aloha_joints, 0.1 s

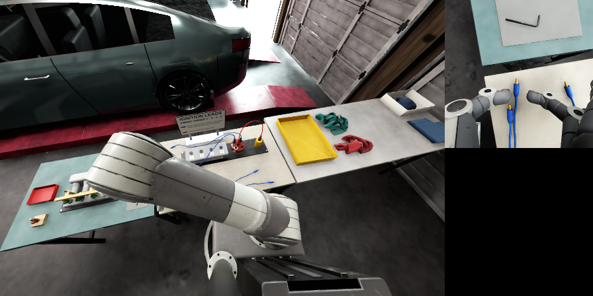R joints -80 47 -13 121 116 15 -49, 237 488 787, 6 32 -95, 100 -2 6, 26, tips 0 -26 158, 30 125 156, 0 23 161, -30 125 157. Torso joints 797. Base. Camera 9 155 1653, 54 -2 -84, -3 -100 0
[-1.397, 0.819, -0.226, 2.119, 2.029, 0.268, -0.859, 0.17, 0.000, -0.026, 0.158, 0.030, 0.125, 0.156, 0.000, 0.023, 0.161, -0.030, 0.125, 0.157, 0.797, 0.000, 0.000, 0.000]

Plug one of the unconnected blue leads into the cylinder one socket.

[-1.402, 0.828, -0.232, 2.115, 2.034, 0.275, -0.864, 0.17, 0.000, -0.026, 0.158, 0.030, 0.125, 0.156, 0.000, 0.024, 0.160, -0.030, 0.125, 0.157, 0.797, 0.000, 0.000, 0.000]
